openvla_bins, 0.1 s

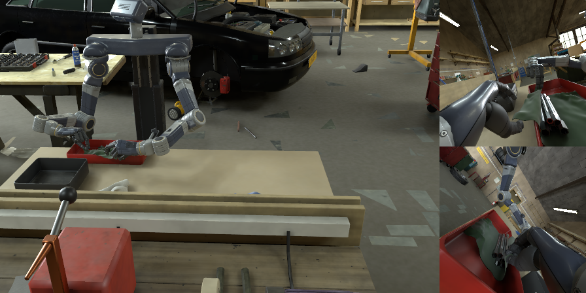R -631 4 2031, 54 84 9, 83 -52 -19, 0, tips 15 41 125, 22 53 126, 6 49 126, -10 43 56, -22 42 51. L -471 38 1934, -64 51 58, 77 47 43, 47, tips 15 -16 125, 24 -78 126, 6 -78 126, -10 -41 66, -21 -39 59. Base. Camera 1744, -1 -90 -43

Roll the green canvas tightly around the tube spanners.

128 128 128 128 128 128 0 128 128 128 128 128 128 128 128 128 128 128 128 128 128 128 129 128 128 127 128 127 118 128 126 128 128 130 128 128 130 128 128 128 128 128 128 128 128 128 128
